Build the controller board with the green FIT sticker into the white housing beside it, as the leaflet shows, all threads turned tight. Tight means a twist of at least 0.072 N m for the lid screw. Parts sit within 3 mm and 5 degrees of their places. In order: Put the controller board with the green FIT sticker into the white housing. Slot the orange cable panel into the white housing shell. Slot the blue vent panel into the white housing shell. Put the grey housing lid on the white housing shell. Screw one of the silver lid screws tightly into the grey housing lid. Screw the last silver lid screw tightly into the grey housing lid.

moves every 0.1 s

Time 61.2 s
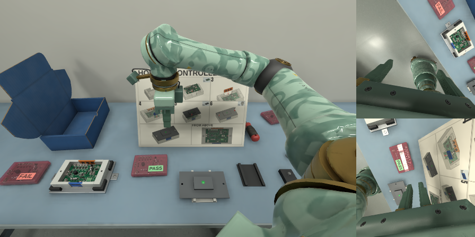C541 R494585333500600500500500600016e564551341 L399570261499600500578500563110e382523190 E461541

B500503499
B499510495
B498521489
B498532484
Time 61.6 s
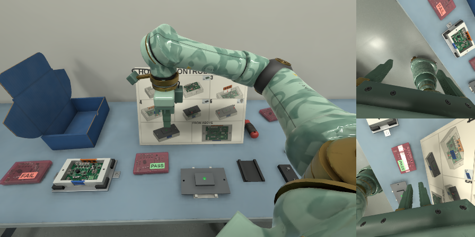C541 R494586333499600500500500600016e564551342 L399570260499600500578501563110e383523190 E461541

B498540481
B497547478
B497550475
B497552474
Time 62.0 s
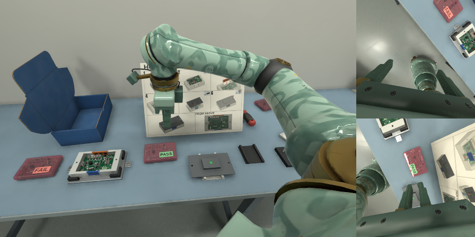C541 R494585333500600500500500600016e564551343 L399570261499600500578500563110e384523191 E461541

B497551475
B497547477
B497541480
B498532484
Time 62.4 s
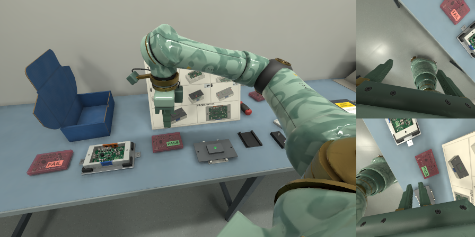C541 R494585334500600500500500600016e565551343 L399571261500600501578500562110e383523191 E461541

B498522490
B499511495
hold
hold
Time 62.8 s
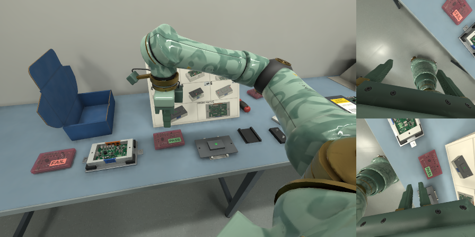C541 R494585333500600500500500600016e564551341 L399570261499600500578500563110e382523190 E461541

hold
hold
hold
hold
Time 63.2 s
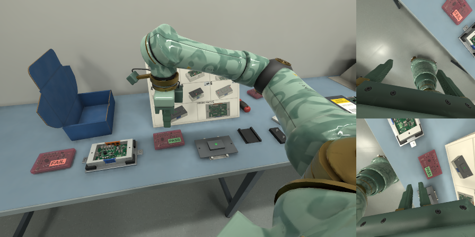C541 R494585333500600500500500600016e564551341 L399570261499600500578500563110e382523190 E461541

R502500500500500500505
R507503501500499500500
R515507503500498500513
R528514507500497500500
